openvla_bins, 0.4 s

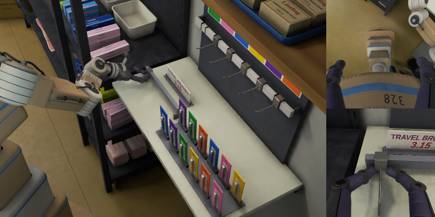R -77 -141 1612, 76 5 65, 47 65 -60, 17, tips 0 -17 145, 0 17 146. L -478 -300 1214, -1 68 73, 89 33 -30, 126, tips 0 75 146, 0 -74 147. Base. Camera 1124, 1 -68 -73

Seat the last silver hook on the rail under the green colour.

128 128 128 128 128 128 18 128 132 128 128 123 128 128 128 128 128 128 128 255 128 128 128 128 128 128 128 128 128
